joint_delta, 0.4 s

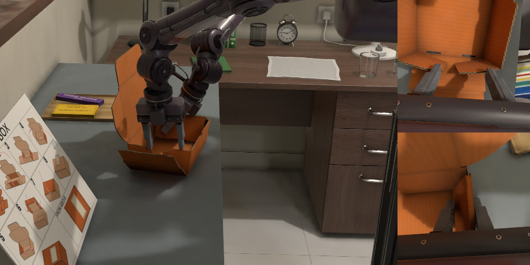R joints 64 19 -100 76 -44 -46 141, 571 -57 40, 52 -6 -85, -14 -99 -2, 28. L joints 87 23 -121 65 -59 20 40, 546 168 88, -11 -12 -99, -99 10 10, 71. Torso joints 833. Base. Camera 348 1621 739, 7 -92 -39, -100 -9 2

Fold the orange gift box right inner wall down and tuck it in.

R495493496486499502497504 L501501500503500499501500
